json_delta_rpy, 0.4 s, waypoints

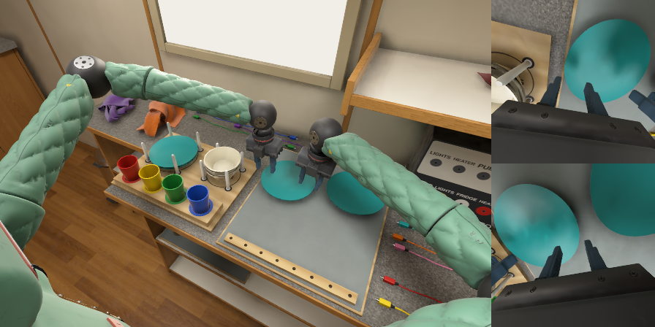R 770 -195 78, -1 9 -100, 0 -100 -9, 44. L 770 -37 79, -1 -8 -100, 0 -100 8, 44. Base. Camera 137 -334 765, 62 37 -69, 49 -87 -3

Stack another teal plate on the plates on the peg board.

{"right": {"position": {"x": 25.6, "y": -0.5, "z": -8.6}, "rotation": {"roll": -0.3, "pitch": -0.5, "yaw": 0.0}}, "left": {"position": {"x": 26.3, "y": 1.0, "z": -9.0}, "rotation": {"roll": -0.2, "pitch": -0.5, "yaw": 0.1}}}
